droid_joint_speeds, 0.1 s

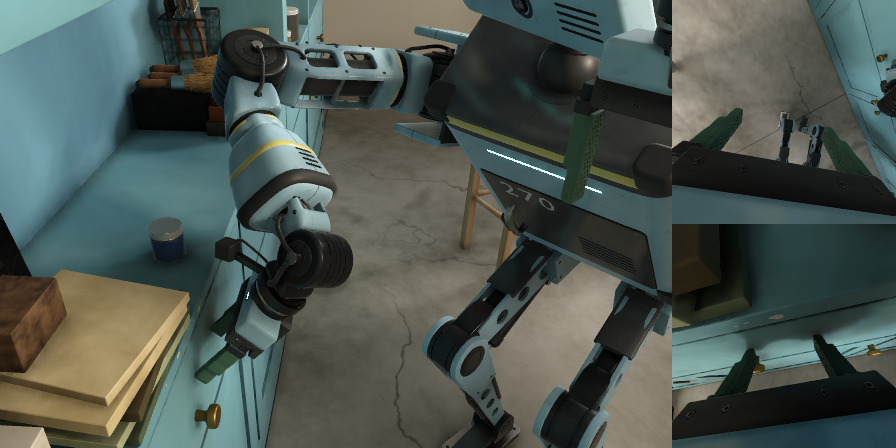R joints 146 23 -123 105 61 -86 132, 618 -206 94, 47 -48 -74, -71 -71 1, 79. L joints 166 42 -81 99 122 -116 66, 469 217 434, 0 0 -100, 0 -100 0, 110. Torso joints 149. Camera 886 332 645, -58 -63 -52, -74 67 1

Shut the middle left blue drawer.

[0.02, -0.14, 0.08, 0.22, 0.04, -0.27, 0.27, 0.23, 0.00, 0.01, 0.00, 0.01, 0.00, 0.00, 0.00, 0.00, 0.000]
